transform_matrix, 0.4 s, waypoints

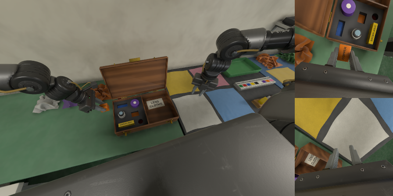R 374 -408 147, 0 0 -100, -67 -75 0, 32. L 448 136 136, 1 -42 -91, -100 -1 0, 31. Base. Camera 118 -20 614, 54 -17 -83, -29 -96 0
right matrix: 0.747 -0.665 -0.002 0.374 -0.665 -0.747 0.001 -0.408 -0.003 0.001 -1.000 0.147; gripper: 0.032
left matrix: 0.004 -1.000 0.006 0.448 -0.907 -0.006 -0.422 0.136 0.422 -0.004 -0.907 0.136; gripper: 0.031
base: 0.000 0.000 0.000

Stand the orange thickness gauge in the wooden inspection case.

right matrix: 0.747 -0.665 -0.003 0.374 -0.665 -0.747 0.002 -0.409 -0.003 0.000 -1.000 0.146
left matrix: -0.034 -0.999 -0.016 0.395 -0.904 0.037 -0.425 -0.010 0.426 0.000 -0.905 0.123; gripper: 0.000
base: 0.000 0.000 0.001
